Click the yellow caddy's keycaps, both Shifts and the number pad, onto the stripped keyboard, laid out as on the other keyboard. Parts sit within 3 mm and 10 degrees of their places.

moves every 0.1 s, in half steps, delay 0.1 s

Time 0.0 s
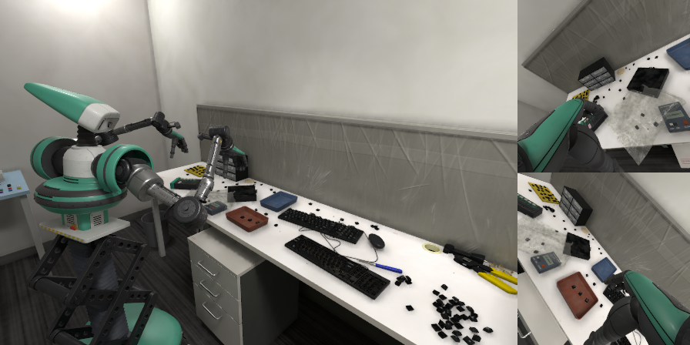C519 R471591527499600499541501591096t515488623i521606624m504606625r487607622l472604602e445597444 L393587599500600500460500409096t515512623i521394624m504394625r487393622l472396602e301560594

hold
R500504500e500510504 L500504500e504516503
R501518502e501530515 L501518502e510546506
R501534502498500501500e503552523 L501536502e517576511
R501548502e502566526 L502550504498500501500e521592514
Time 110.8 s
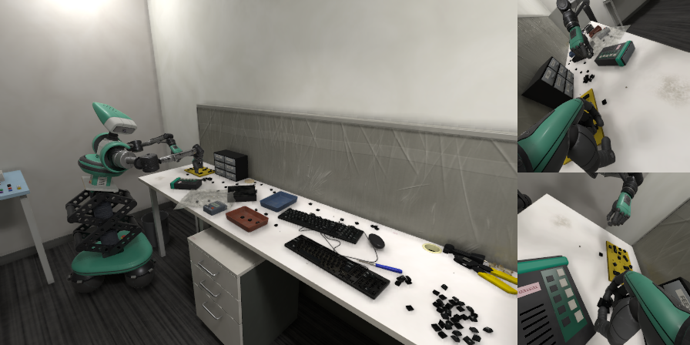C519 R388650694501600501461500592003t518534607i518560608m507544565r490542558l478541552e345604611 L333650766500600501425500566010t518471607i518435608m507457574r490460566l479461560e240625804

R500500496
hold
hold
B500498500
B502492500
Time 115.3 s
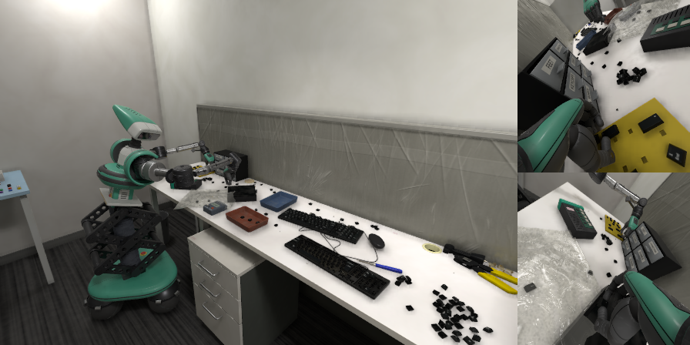C519 R451650638500600500458500591003t518534607i518560608m507544565r490542558l478541552e409604555 L402665754500600499426501567010t518471607i518435608m507457574r490460566l479461560e310625744

hold
hold
L496508497503502501500
L495516496
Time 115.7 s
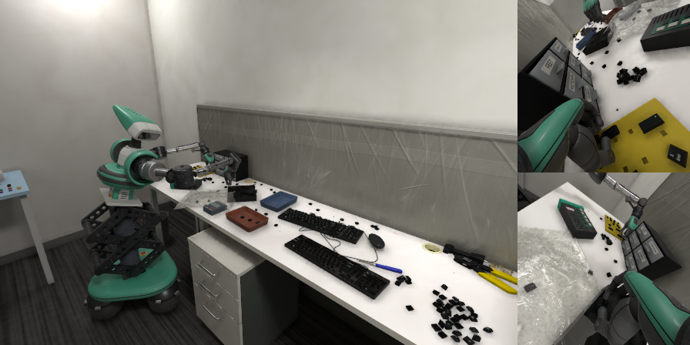C519 R451650637500600500458500591003t518534607i518560608m507544565r490542558l478541552e409604555 L403665754500600500426500567010t518471607i518435608m507457574r490460566l479461560e310625744

L496520497
L500518500
L500512500
hold
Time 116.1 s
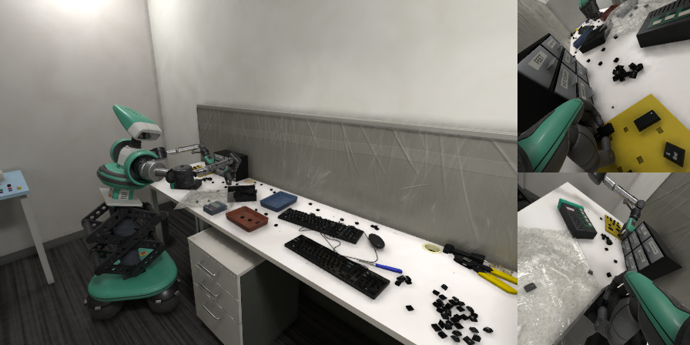C519 R451650638500600500458500591003t518534607i518560608m507544565r490542558l478541552e409604555 L402669754500600501426499568010t518471607i518435608m507457574r490460566l479461560e309626744

hold
Li500503500
Lt500498500i501505500
Lt500497500
Lt500496500i501505500
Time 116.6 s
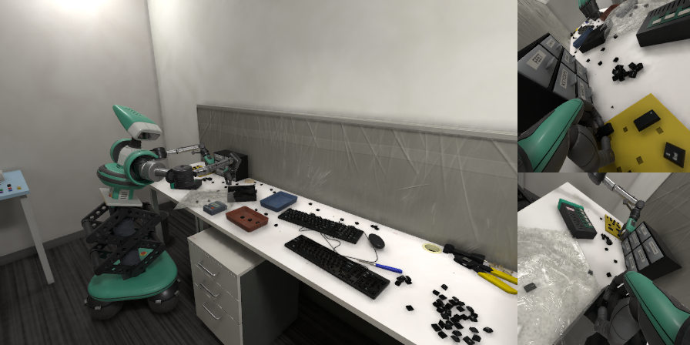C519 R451650637500600500458500591003t518534607i518560608m507544565r490542558l478541552e409604555 L402669754500600501426499568007t518470607i518439608m507457574r490460566l479461560e309627744

Li500505500
Lt500500499i500501499
Lt500498498i500503498m500500498r500500497l500500498
Lm500500497
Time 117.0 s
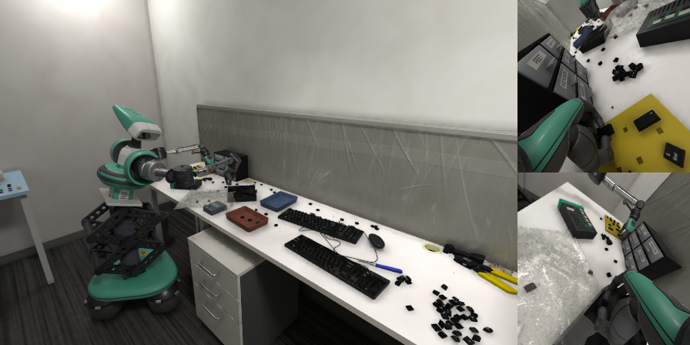C519 R451650637500600500458500591003t518534607i518560608m507544565r490542558l478541552e409604555 L402669754500600501426499568005t518469607i518441608m507457574r490460566l479461560e309626744

Lt500495498i500504499m500500497r500500497l501500497
Li501504499m500500497r500500497l501500497
Lm500500497r500500497
Lt500497499m500500497r500500497l500500498
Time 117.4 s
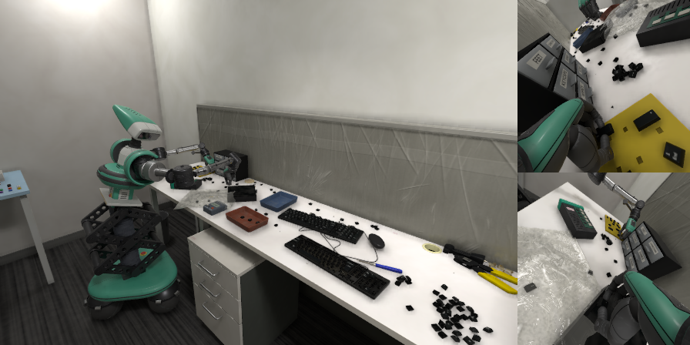C519 R451650637500600500458500591003t518534607i518560608m507544565r490542558l478541552e409604555 L402669754500600501426499568004t518467606i518441608m507456570r490460562l479461556e309627744

Lm500500497r500500497l500500498
R498500501500502500500 L500498500
R492498511500508500500 L500486500m500500497r500499498l500499498
R482498523500518500500 L499472498
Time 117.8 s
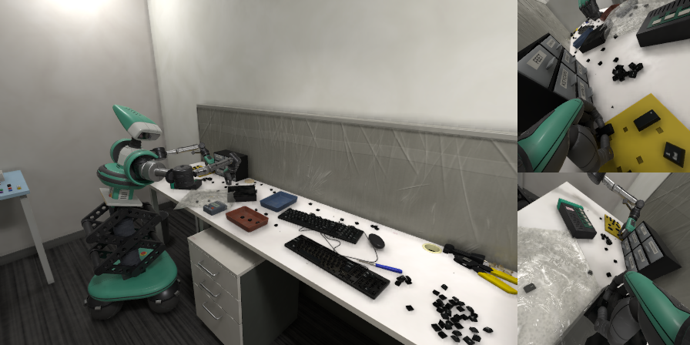C519 R451650638500600500460500592003t518534607i518560608m507544565r490542558l478541552e409604555 L402669754500600501426499568004t518467607i519441608m507456567r490460559l479461554e309626744

R470496538500532500500 L494460492500494500500
R460496550500542500500 L487456484500484500500m500499499r500499499l500499499
R465496545500538500500 L476456465500462500500
R473496532502526499500 L465460441498440501500e410496530
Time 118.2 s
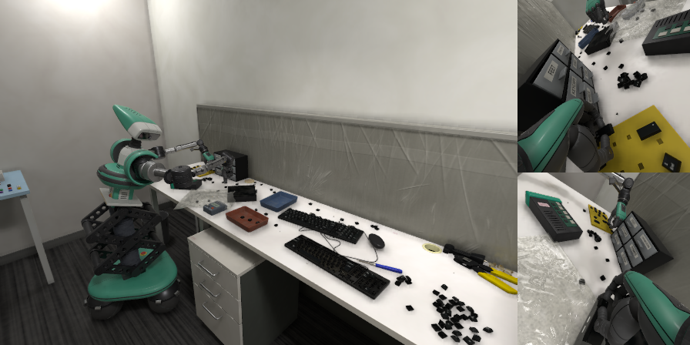C519 R446650645500600500479500598003t518534607i518560608m507544565r490542558l478541552e407604553 L401662752500600501423499564004t518467607i519441608m507456565r490459558l478459553e306625746

R486498516502514499500 L469464413497428499500
R496498505 L482466390496426500500
L505474378496432500500
L526480375498438501500
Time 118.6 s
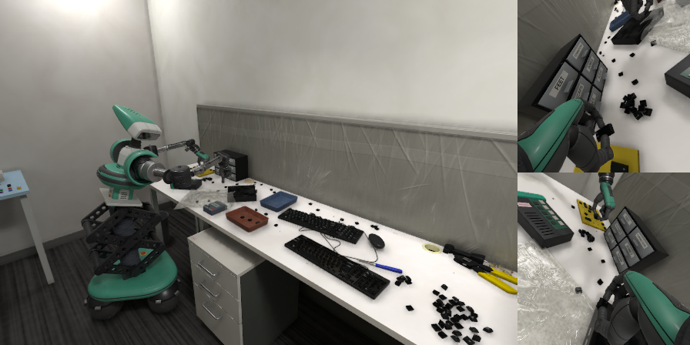C519 R442650649500600500491500600003t518534607i518560608m507544565r490542558l478541552e407604552 L395654736500600501402500521004t518467607i519441608m507455564r490458558l478459552e291624751

L539488374498446501500
L545490378500450500500
Rt502504498r500501500 L544492388500456500500
L539492401500462500500
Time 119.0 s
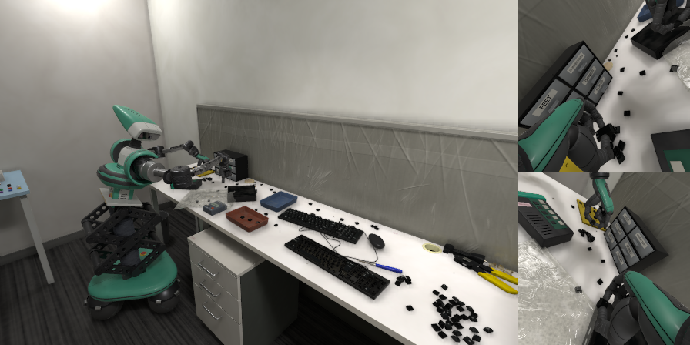C519 R442650649500600500491500600003t518534607i518560608m507544565r490542558l478541552e407604552 L404651707500600500403500476004t518467607i519441608m507455564r490458558l478459552e307624746

L528496427500472500500e570492457
L517496455500484500500
L506498481500492500500
hold
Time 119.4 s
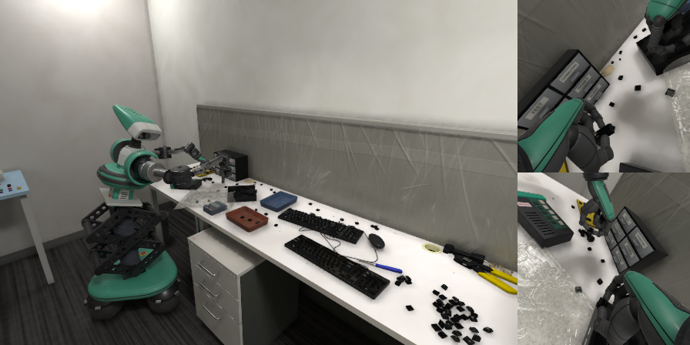C519 R442650649500600500491500600003t519534606i518560608m507544565r490542558l478541552e407604552 L409650694500600500409500459004t518467607i519441608m507455564r490458558l478459552e322623737

hold
hold
B500499500
B499494501
B497488501
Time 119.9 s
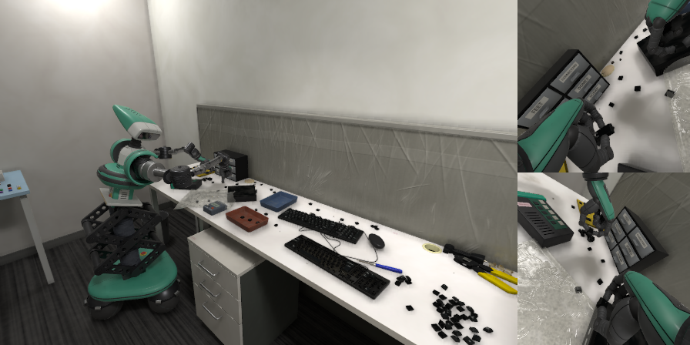C519 R443650649500600500491500600003t519534606i518560608m507544565r490542558l478541552e407604552 L409650693500600500409500459004t518467607i519441608m507455564r490458558l478459552e323623736

B495481502
L502498495 B493475503
B491469504
B490463505
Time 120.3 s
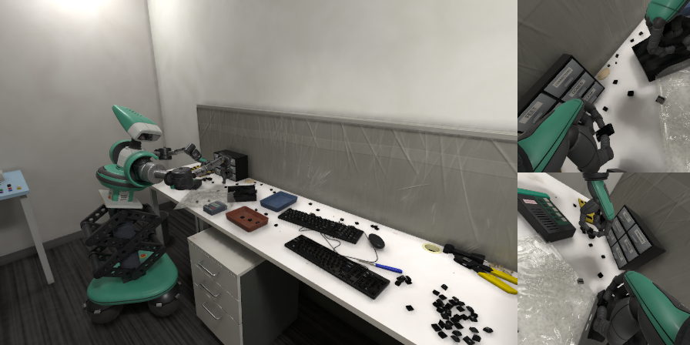C519 R446650642500600500490500600003t519534606i518560608m507544565r490542558l478541552e410604546 L412650686500600500409500458004t518467607i519441608m507455564r490458558l478459552e325623730

B489458506
B488454506
B487451506
B486448507
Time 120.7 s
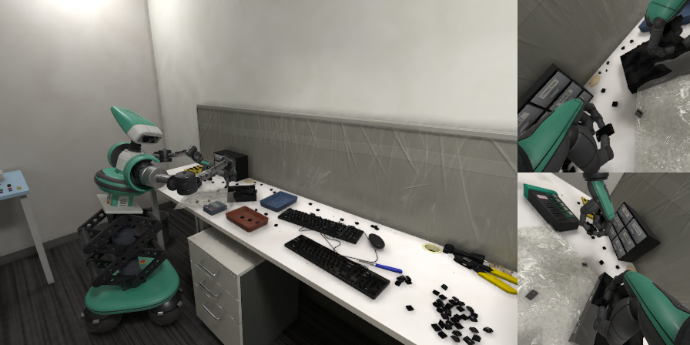C519 R453650627500600500489500599003t519534606i518560608m507544565r490542558l478541552e418604531 L418650670500600500410500457004t518467607i519441608m507455564r490458558l478459552e330623714

Rt499504498 B486445507
B485443507
B485442507
B484441508
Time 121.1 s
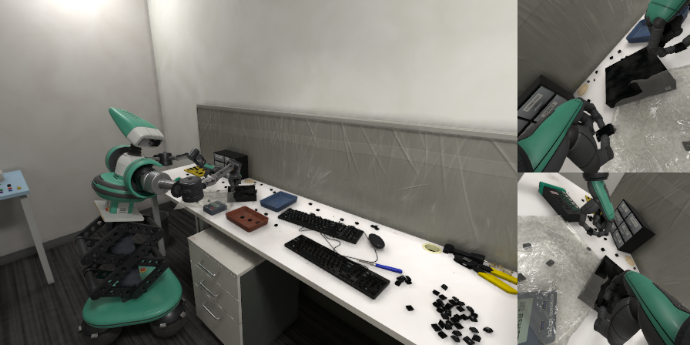C519 R462650608500600500487500599003t518534606i518560608m507544565r490542558l478541552e429604512 L427650651500600500411500455004t518467607i519441608m507455564r490458558l478459552e338623692

B485442508
B485443508
B486446507
B486448506
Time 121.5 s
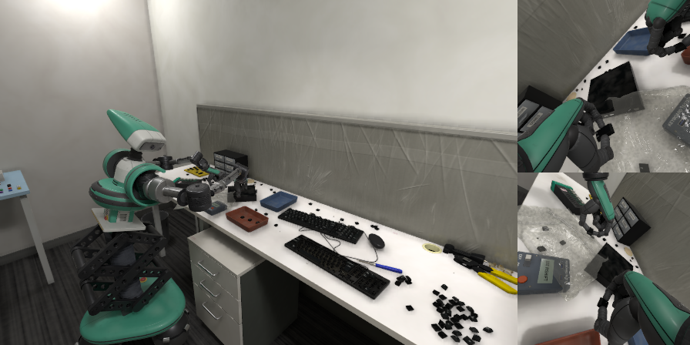C519 R472650589500600500484500599003t518534606i518560608m507544565r490542558l478541552e441604492 L436650630500600500412500453004t518467607i519441608m507455564r490458558l478459552e346623670

B487451506
B488455506
B490460505
B491465504
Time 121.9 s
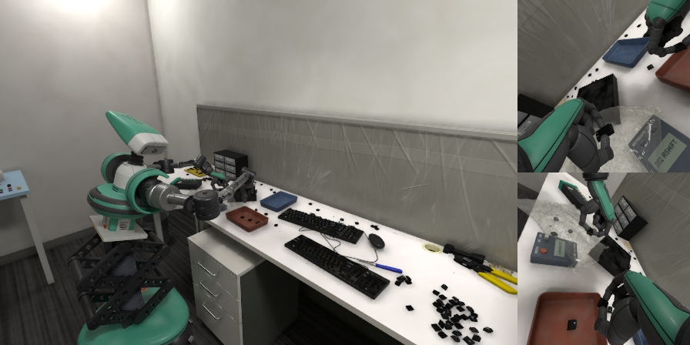C519 R480650574500600500483500599003t518534606i518560608m507544565r490542558l478541552e452604475 L443650615500600500413500451004t518467607i519441608m507455564r490458558l478459552e353623651

B492471504
Lt501498499i500505498r500499500 B493477503
B495483502
B497489502
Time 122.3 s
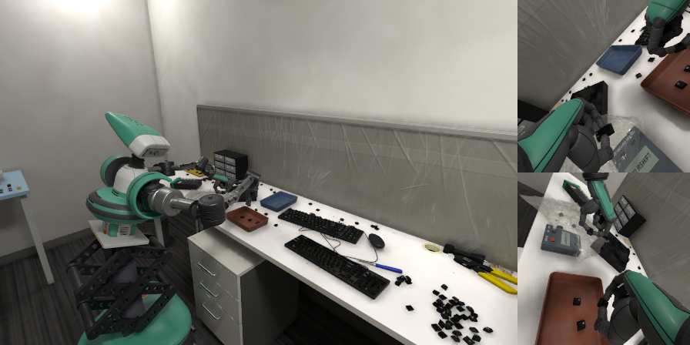C519 R486650563500600500482500598003t518534606i518560608m507544565r490542558l478541552e459604464 L448650604500600500413500450004t518467607i518441608m507455564r490458558l478459552e358623639

B499495501
B500497500
B500495500
B499491501
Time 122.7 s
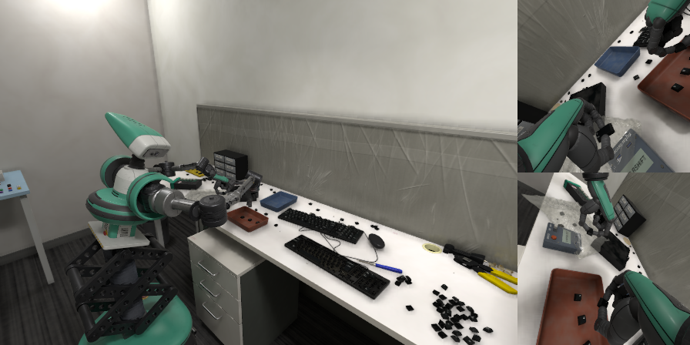C519 R487650562500600500481500598003t518534606i518560608m507544565r490542558l478541552e460604462 L449650602500600500413500450004t518468607i518442608m507455564r490458558l478459552e359623637

B498487502
B497484502
B496480503
B496477503
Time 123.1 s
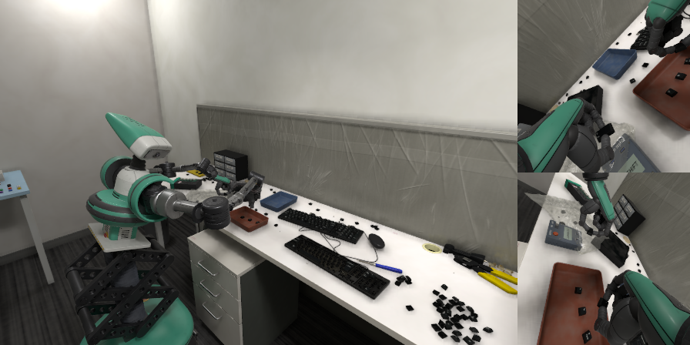C519 R490650557500600500481500598003t518534606i518560608m507544565r490542558l478541552e463604458 L452650598500600500413500450004t518468607i518442608m507455564r490458558l478459552e362623633

B496473504
B495470504
B495467505
B494464505
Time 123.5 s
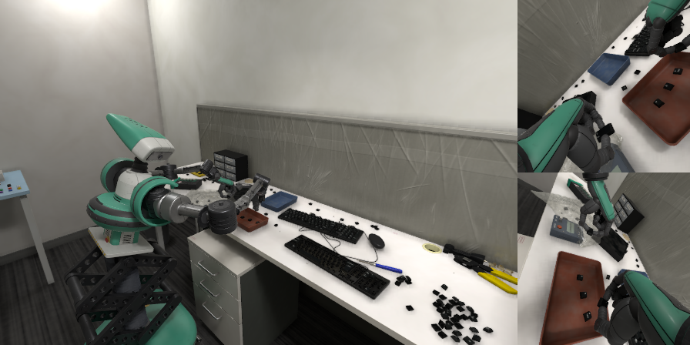C519 R496650549500600500480500598003t518534606i518560608m507544565r490542558l478541552e470604450 L458650589500600500414500449004t518468607i518442608m507455564r490458558l478459552e366623623

B494460505
B493457505
B493455506
B492452506
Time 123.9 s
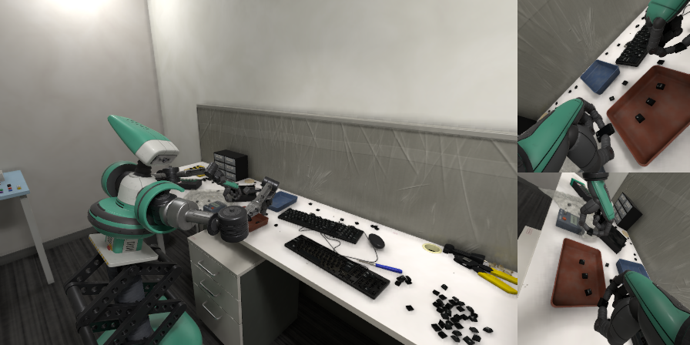C519 R505650537500600500478500598003t518534606i518560608m507544565r490542558l478541552e481604438 L467650577500600500415500448004t518468607i518442608m507455564r490458558l478459552e374623610

B492450507
B492447507
B492445507
B491443507
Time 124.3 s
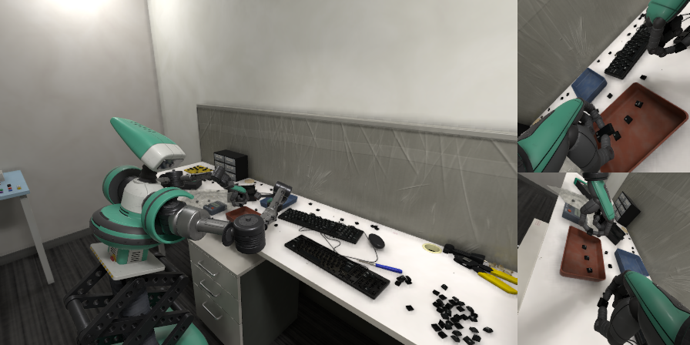C519 R517650523500600500476500597003t518534606i518560608m507544565r490542558l478541552e494604423 L478650561500600500416500446004t518468607i518442608m507455564r490458558l478459552e384623593

B490442508
B490440508
B491439508
B491437508
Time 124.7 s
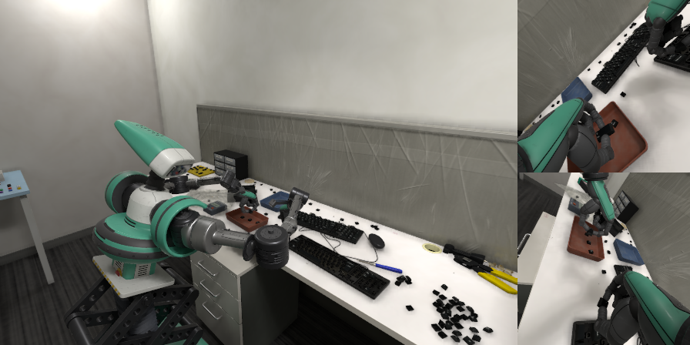C519 R531650506500600500474500597003t518534606i518560608m507544565r490542558l478541552e510604406 L491650543500600500417500444004t518468607i518442608m507455564r490458558l478459552e397623573

B490436508
B490436509
B490436509
B490435509
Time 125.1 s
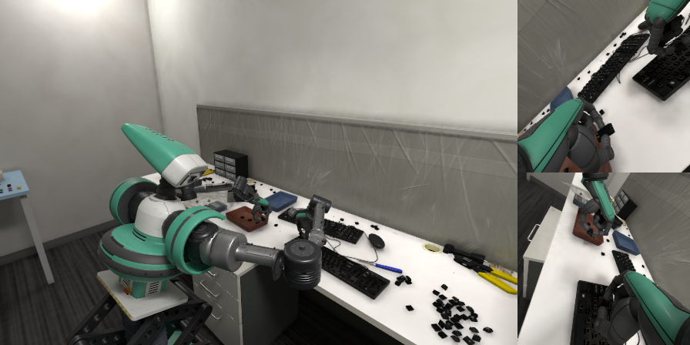C519 R545650490500600500472500596003t518534606i518560608m507544565r490542558l478541552e528604388 L504650527500600500418500442004t518468607i518442608m507455564r490458558l478459552e411623552

B489434508
B489434508
B490435509
B490436509
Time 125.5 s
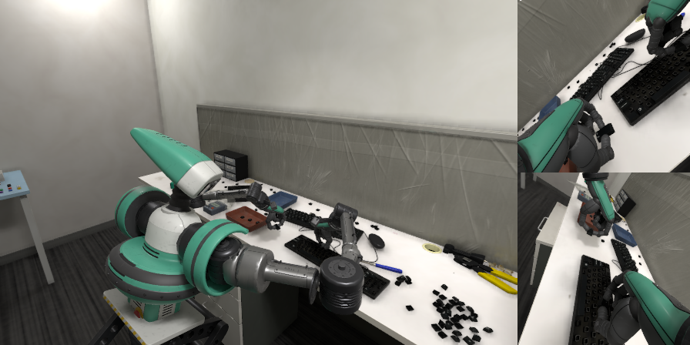C519 R561650472500600500470500595003t518534606i518560608m507544565r490542558l478541552e547604369 L519650508500600500420500440004t518468607i518442608m507455564r490458558l478459552e426623531

B490437508
B490437508
B491438508
Rt501503499 B491440508
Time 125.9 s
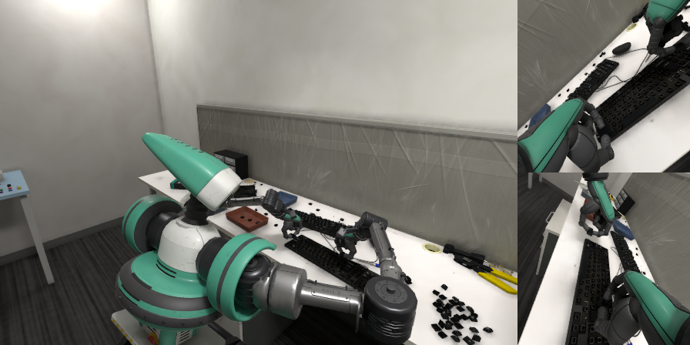C519 R580650453500600500467500594003t518534606i518560608m507544565r490542558l478541552e566604352 L537650487500600500422500438004t518468607i518442608m507455564r490458558l478459552e441623510

B491442508
Lt499497498i501504497 B491443508
B491445507
B491447507
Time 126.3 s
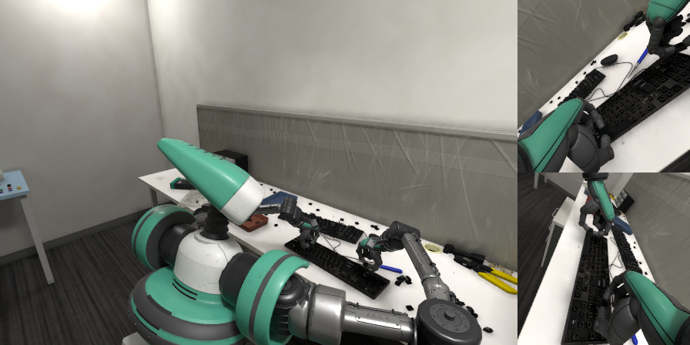C519 R595650438500600500465500594003t518533606i518560608m507544565r490542558l478541552e585604337 L551650471500600500423500436004t518468607i518442608m507455564r490458558l478459552e455623492

B492450507
B493452506
B493455505
B493457506
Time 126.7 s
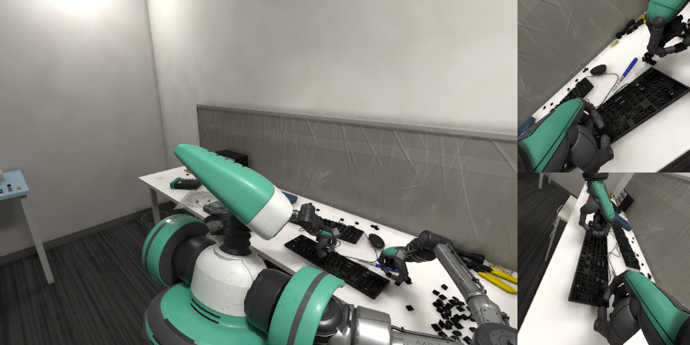C519 R609650425500600500463500593003t518533606i518560608m507544565r490542558l478541552e600604323 L564650458500600500424500435004t518467607i518442607m507455564r490458558l478459552e468623476

B494460506
B494463505
B494466504
B495470504
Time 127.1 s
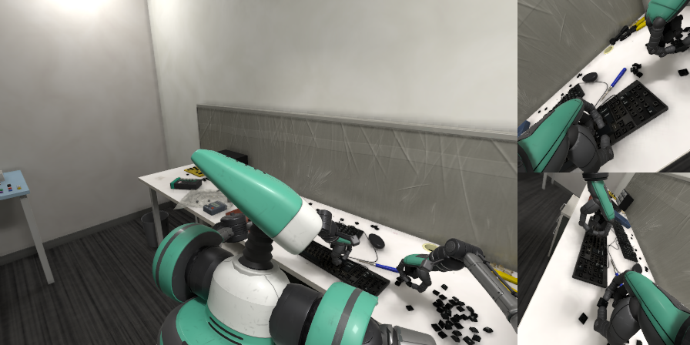C519 R620650415500600500462500592003t518533606i518560608m507544565r490542558l478541552e613604313 L575650447500600500425500433004t518467607i518442607m507455564r490458558l478459552e478623464

B496473503
B496477503
B497480503
B497484502
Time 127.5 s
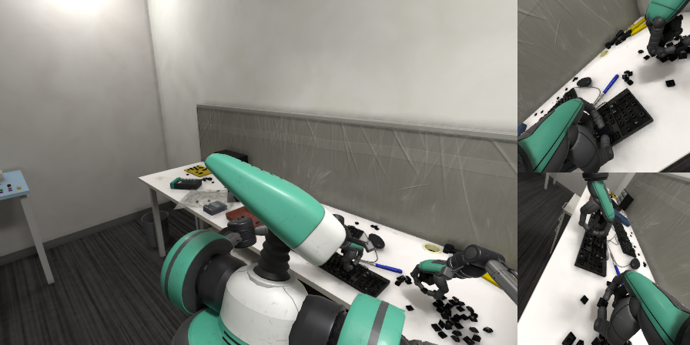C519 R626650409500600500461500592003t518533606i518560608m507544565r490542558l478541552e622604306 L581650441500600500426500433004t518467607i518442607m507455564r490458558l478459552e486623455

B498487501
B498491501
B499494501
hold
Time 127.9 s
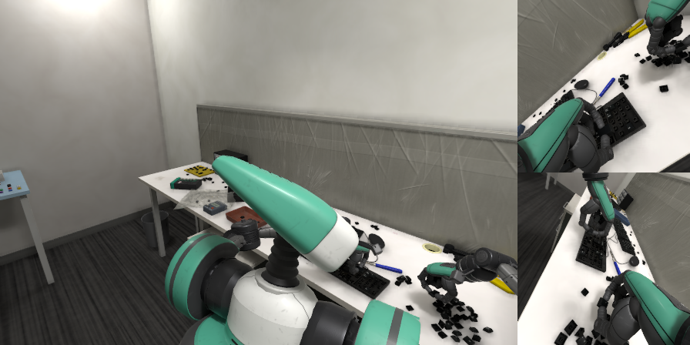C519 R630650406500600500460500592003t518533606i518560608m507544565r490542558l478541552e626604303 L585650437500600500426500432004t518467607i518442607m507455564r490458558l478459552e489623451

hold
hold
R495498503500508500500 L504510503
R492500506500520500500 L509524504
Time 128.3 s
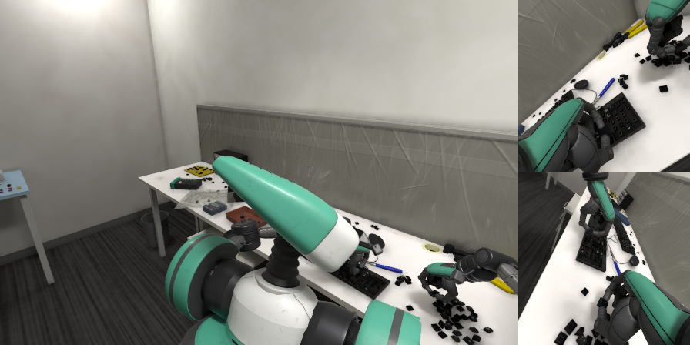C519 R630650406500600500460500592003t518533606i518560608m507544565r490542558l478541552e627604302 L585650437500600500426500432004t518467607i518442607m507455564r490458558l478459552e489623451

R486500512500534500500 L512548505498498501500
R480500514501544502500 L512562505
R482498514501540502500 L508556503496500502500
R487498509500528500500 L505536502496500505500
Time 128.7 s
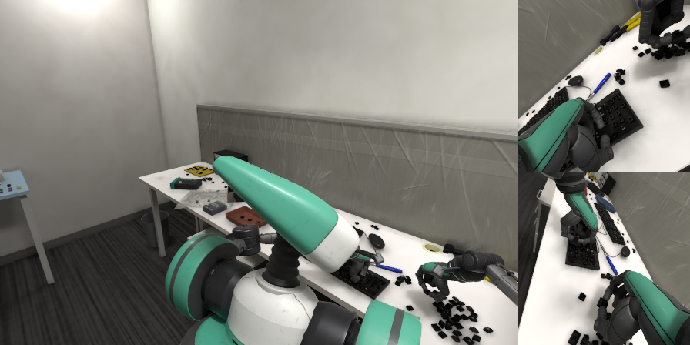C519 R627650408500600500485500599003t518533606i518560608m507544565r490542558l478541552e626604301 L587660438499600499427499432004t518467607i518442607m507455564r490458558l478459552e490627449

L503518501
R496500502500504500500
hold
hold
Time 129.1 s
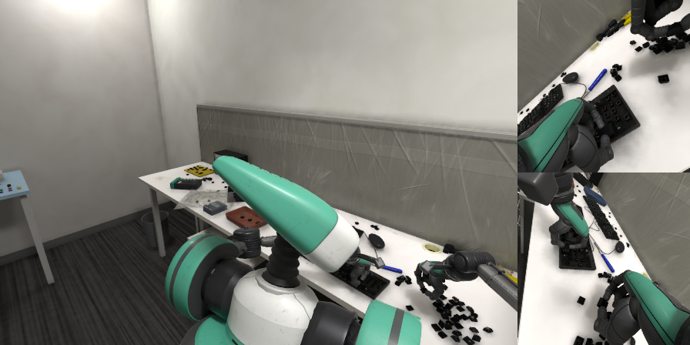C519 R626650409500600500495500600003t518533606i518560608m507544565r490542558l478541552e626604301 L588664438497600497427496432004t518467607i518442607m507455564r490458558l478459552e491629449

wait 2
L499504498
L499510498499498503500
L499512498
L500510500
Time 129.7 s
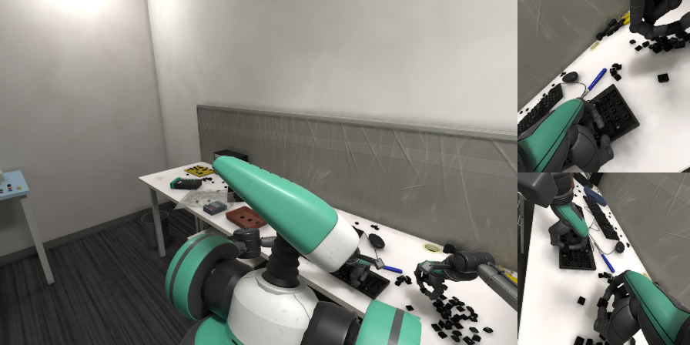C519 R626650409500600500494500600003t518533606i518560608m507544565r490542558l478541552e626604301 L588665438496600497427495431004t518467607i518442607m507455564r490458558l478459552e491629448

hold
Li500503499
hold
hold
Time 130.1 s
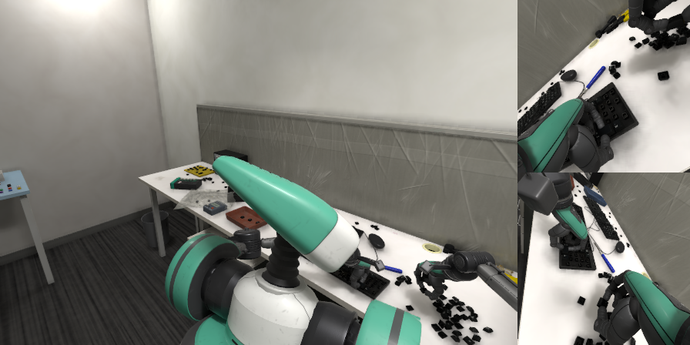C519 R626650409500600500494500600003t518533606i518560608m507544565r490542558l478541552e626604301 L588667438496600497428495431004t518467607i518442607m507455564r490458558l478459552e491630448

hold
hold
Lt500499500i500501500
Lt500501500i500499500
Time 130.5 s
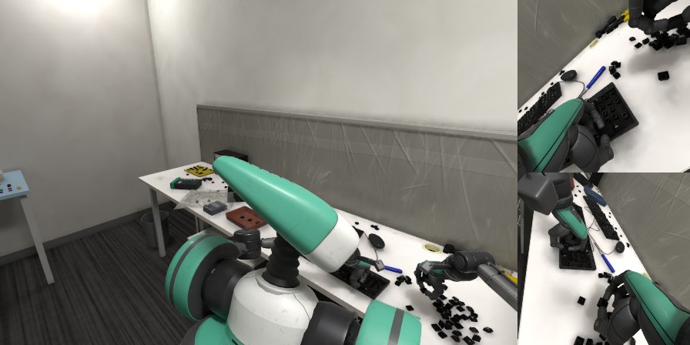C519 R626650409500600500494500600003t518533606i518560608m507544565r490542558l478541552e626604301 L588666438496600497428495431004t518467607i518441608m507455564r490458558l478459552e491630448

Lt500502500i500499500
Lt500502500i500498499
Lt500503500i500498499
Lt500503500i500497500
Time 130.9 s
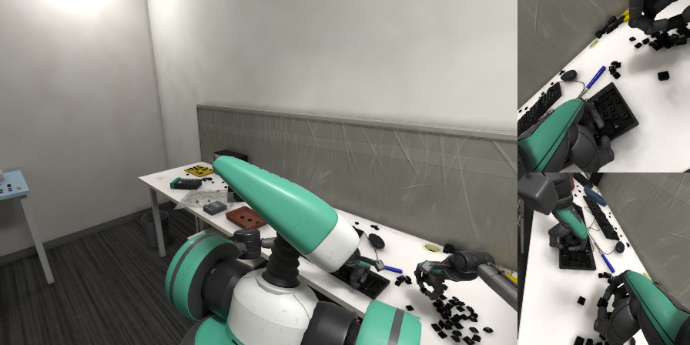C519 R626650409500600500494500600003t518533606i518560608m507544565r490542558l478541552e626604301 L588666438496600497428495431007t518469607i518439607m507455564r490458558l478459552e491630448

Rt499503499i501496498 Lt500501499i499497500m500501504r500501502l500500502
Lm500500506r500502504l500500503
Lm500501507r500503504l500500504
Lm500500506r500502504l501502505
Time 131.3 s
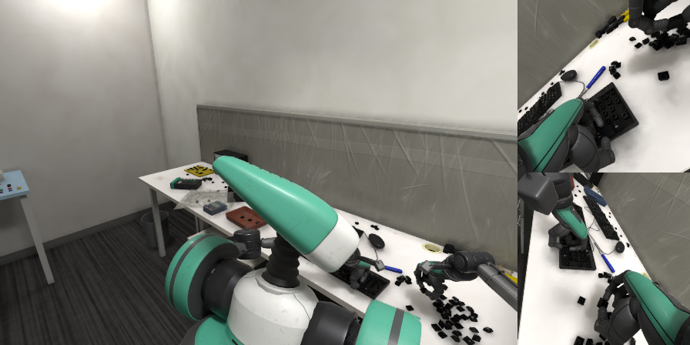C519 R626650409500600500494500600004t517533607i518559607m507544565r490542558l478541552e626604301 L588666438496600497428495431010t518471606i518436607m507456569r490459560l478459554e491630448

Lr500501503l501502503
Ll501501503
L500498500m499500501r500500502
L500488500502500499500l500500501
L504478503504500495500r500499501
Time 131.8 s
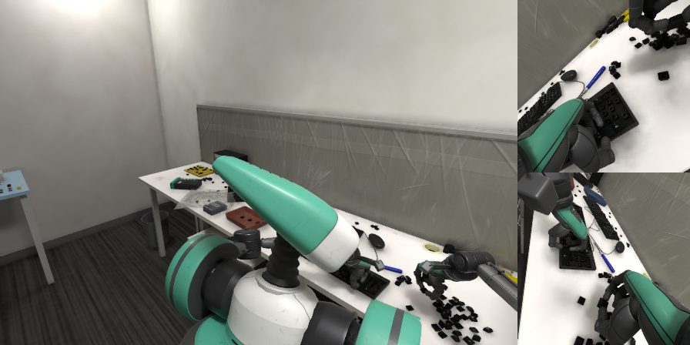C519 R626650409500600500494500600004t517533607i519559607m507544565r490542558l478541552e626604301 L588666438496600497428495431010t518471606i518436607m507456573r490461564l479461559e491630448

L511482508512500485500m500500501r500499501e492492506
L514494513520500478500
L509504509518500482500
L506510504510500488500
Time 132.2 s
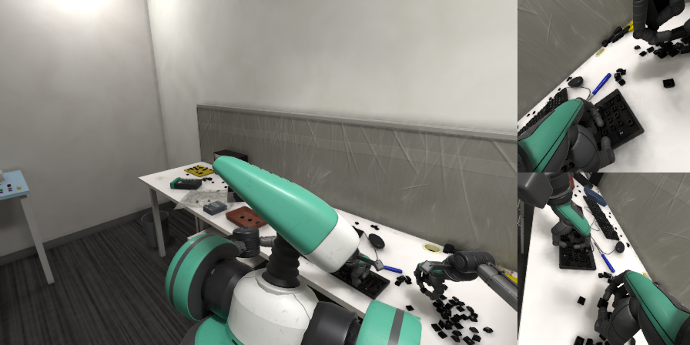C519 R626650409500600500494500600004t517533607i519559607m507544565r490542558l478541552e626604301 L590663440505600506428507431010t518471606i518436607m506457574r490460566l479461559e489629449

L503518501
L500524500
L500530500
L497540499t500501502
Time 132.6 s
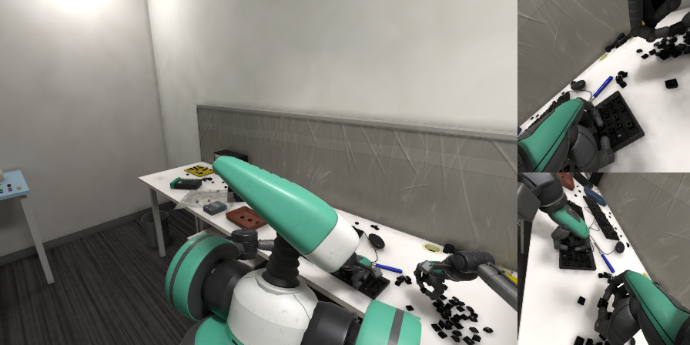C519 R626650409500600500494500600004t517533607i519559607m507544565r490542558l478541552e626604301 L591666441510599510428514432009t517470605i518436607m506457574r490460566l479461559e488631449

L498538501
hold
Rt501504498 Lt502505506
Lt502506507
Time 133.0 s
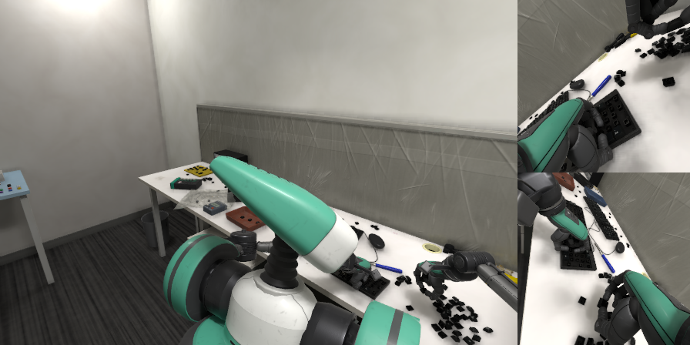C519 R625649409500600500494500600004t517533607i519559607m507544565r490542558l478541552e626604301 L591667440511599510428515432006t516467601i518436607m506457574r490460566l479461559e488632448

L500530504t502511509i500497500
L500516504t501517509i499491500
R503502505500498500500 L498496505t500524509i498486501
R497502513500492500500 L490470507501504502500t499527508i498487503e489478510
